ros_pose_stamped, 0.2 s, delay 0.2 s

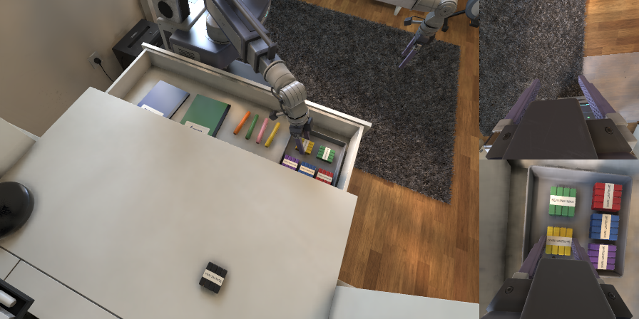R 515 -465 21, 40 0 -92, -1 -100 0, 51. L 792 169 6, 0 0 -100, 0 -100 0, 80. Camera 463 -950 764, -16 40 -90, 91 42 2
right_pose: {position: {x: 0.5153, y: -0.4647, z: 0.0210}, orientation: {x: -0.979, y: 0.003, z: -0.205, w: 0.001}}
right_gripper: {position: 0.0510}
left_pose: {position: {x: 0.7923, y: 0.1693, z: 0.0059}, orientation: {x: -1.000, y: 0.000, z: 0.000, w: 0.001}}
left_gripper: {position: 0.0800}

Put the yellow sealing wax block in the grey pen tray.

right_pose: {position: {x: 0.5154, y: -0.4645, z: 0.0205}, orientation: {x: -0.979, y: 0.003, z: -0.206, w: 0.001}}
right_gripper: {position: 0.0652}
left_pose: {position: {x: 0.7924, y: 0.1693, z: 0.0056}, orientation: {x: -1.000, y: 0.000, z: 0.000, w: 0.001}}
